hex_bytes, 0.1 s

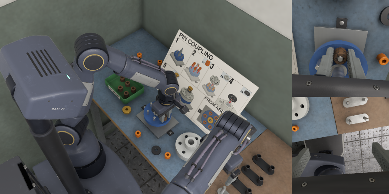R 208 857 374, 0 100 0, 57 0 -82, 110. L 77 1052 675, 0 100 0, -77 0 -64, 23. Base. Camera 1133, 0 80 59, 100 0 0

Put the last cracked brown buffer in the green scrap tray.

8008008008008008000008008007B9800800800E91800800800
